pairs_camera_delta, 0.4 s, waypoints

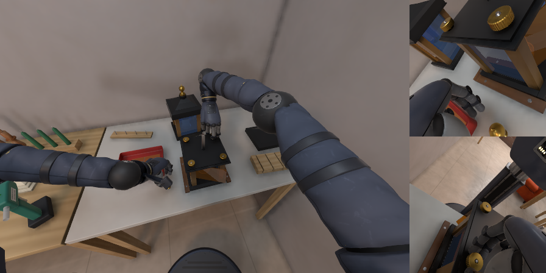R 39 -11 596, 0 71 71, 13 70 -70, 16, tips 16 31 123, 23 63 125, 6 62 124, -10 40 63, -21 39 57. L -160 167 559, 0 71 70, -26 68 -68, 40, tips 15 -20 124, 24 -74 126, 6 -74 125, -10 -40 66, -22 -39 59. Base. Head 0 45. Camera 590, 0 -71 -71

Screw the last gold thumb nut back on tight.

R: position x=+0 y=+0 z=-1 rotation rx=+0.3 ry=+2.4 rz=+2.1 grip=-15 thumb thumb_x=+2 thumb_y=+25 thumb_z=-10 index index_x=-2 index_y=-15 index_z=-4 middle middle_x=+0 middle_y=-11 middle_z=-4 ring ring_x=+0 ring_y=+0 ring_z=-5 little little_x=+0 little_y=+0 little_z=-4 | L: position x=+0 y=+0 z=-1 rotation rx=+0.0 ry=+0.6 rz=+0.4 thumb thumb_x=+0 thumb_y=+0 thumb_z=+0 ring ring_x=+0 ring_y=+0 ring_z=+0 little little_x=+0 little_y=+0 little_z=+0 | base forward=+0 left=+0 turn_left=+0.0 | head pan=+0.4 tilt=+0.6
